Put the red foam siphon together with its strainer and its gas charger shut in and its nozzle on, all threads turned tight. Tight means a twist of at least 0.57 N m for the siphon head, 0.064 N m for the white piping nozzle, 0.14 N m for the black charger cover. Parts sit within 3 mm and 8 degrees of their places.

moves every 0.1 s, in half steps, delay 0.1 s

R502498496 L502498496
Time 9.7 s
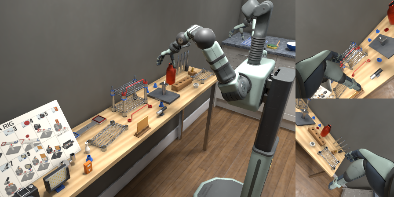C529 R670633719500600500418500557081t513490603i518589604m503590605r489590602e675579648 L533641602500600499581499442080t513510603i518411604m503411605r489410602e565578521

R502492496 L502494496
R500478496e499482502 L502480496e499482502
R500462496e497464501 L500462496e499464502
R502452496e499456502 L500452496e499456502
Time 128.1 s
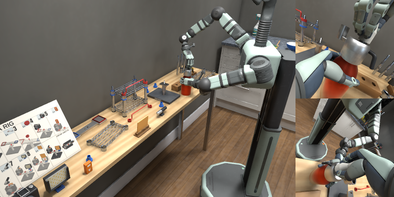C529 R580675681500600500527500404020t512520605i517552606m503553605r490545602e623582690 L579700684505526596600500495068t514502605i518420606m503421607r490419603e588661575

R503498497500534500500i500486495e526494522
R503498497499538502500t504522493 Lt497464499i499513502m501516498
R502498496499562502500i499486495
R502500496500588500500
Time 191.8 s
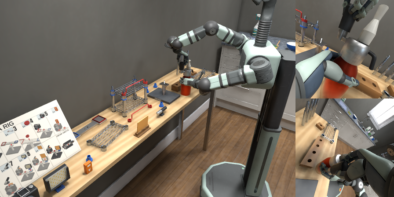C529 R565668676499600501594500534026t513519604i518557605m503559605r490553602e602596643 L578700684505526596600500495069t513501605i518418606m503421607r490418604e588661575

R511500500498606499500e491508577
R508500501498576499500i499484495
R504498500498534499500t503521493i499488496m500492497
Rt502520494i499489497m500493498e493518497
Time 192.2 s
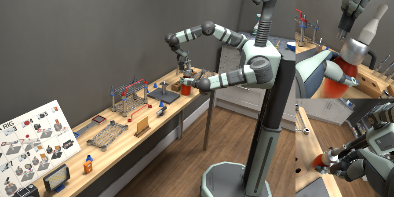C529 R565668677500600500595500470026t513519604i519557605m504559605r490553602e600599655 L579700684505526596600500495069t514501605i518418606m503421607r490418604e588661575

R503500493499508502500t501509498i499495499m500497499
R502498494499516502500t499500500i500500501m501500500
R504498500500496500500t500499500i500501500m500501500r500501500e504490510
R504500502500462500500r500502500e508480491
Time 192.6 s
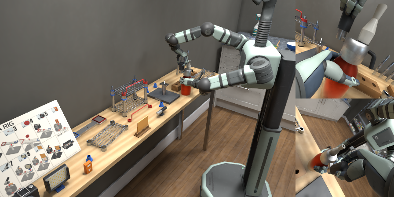C529 R565668676500600500593500464029t512518604i519559606m504560606r490553602e599601655 L579700684505526597600500495069t514501605i518418606m504421607r490418604e588661575

R503498499502428501500t500500499i500501500m500501500
R502498494502404501500t499499500i500502500m500503500r500503500
R501498494503392499500t499495500i500505500m500506500r500507500
R502498496503390499500t499493500i500507499m500507500r500511500
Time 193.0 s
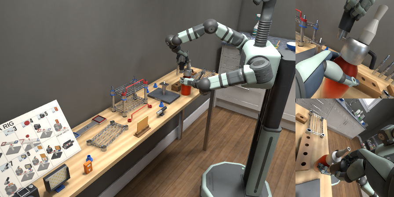C529 R565668676500600500595500531035t513515604i519562606m504563606r490557602e603593645 L579700684505526596600500494069t514501605i518418606m503421607r490418604e588661575

R501498498502390501500t500495500i499506500m500504500r500511500e536452461
R502498501502390501500t500498500i499503500e539448486
R502498501502390501500t500501500e540446508
R500498500502388501500e542444529
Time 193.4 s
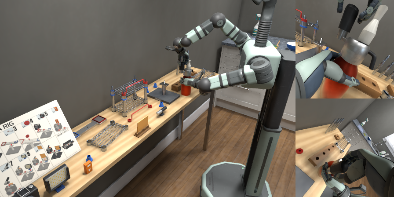C529 R565668676500600500552500586044t512510604i518567606m504567606r490567602e610584640 L579700684505526596600500494069t514501605i518418606m503421607r490418604e588661575

R498498499502388501500
R498498499504388502500
R501498498503390499500
R502498496503390499500e546462556
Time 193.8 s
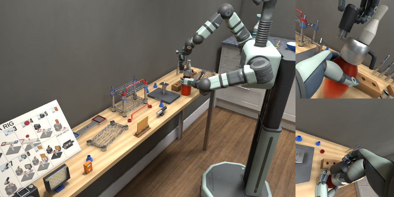C529 R565668675500600500462500593043t512512604i518567606m504567606r490568602e623569647 L579700684505526596600500494069t514501605i518418606m503421607r490418604e588661575

R501498498500390500500
R503500499500388500500
R503500499502390501500
R503498499502392501500
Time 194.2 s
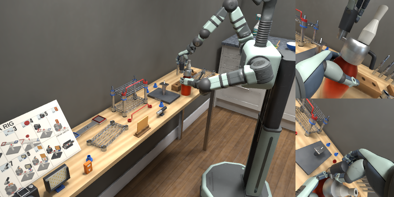C529 R565668675500600500411500545043t512512604i518567606m504567606r490568602e631565661 L579700684505526596600500494069t514501605i518418606m503421607r490418604e588661575

R503498499503392499500
R503498499503390499500
R503498497503388499500
R503498497500388500500
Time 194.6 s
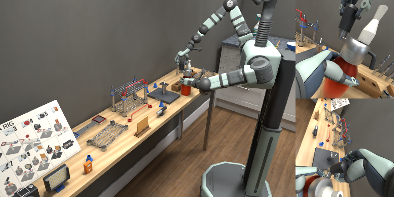C529 R565668675500600500409500458043t512512604i518567606m504567606r490568602e638570688 L579700684505526596600500495069t514501605i518418606m503421607r490418604e588661575

R503500497500388500500
R503500497502388501500
R503498497503388499500
R505498498501388498500
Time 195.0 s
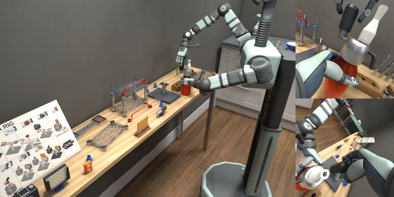C529 R566668675499600500469500405043t512512604i518567606m504567606r490568602e629579692 L579700684505526596600500494069t514501605i518418606m503421607r490418604e588661575

R505498498501388498500
R504498500503388499500
R503500499503390499500
R503500499501390498500
